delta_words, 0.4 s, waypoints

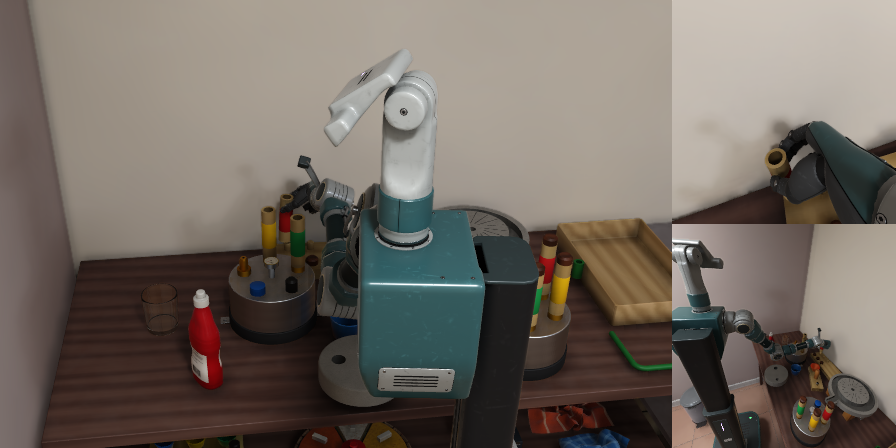R -107 1030 1830, -73 62 28, 37 1 93, 25, tips 15 26 124, 24 66 125, 7 65 125, -10 41 57, -21 41 52. Base. Camera 2010, 0 51 86, 100 -1 0

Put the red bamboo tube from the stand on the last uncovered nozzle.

R left 4 up 94 near 11 cw 4 close 14t503528490i498487496m499485494r500501499l500500500 B500500500
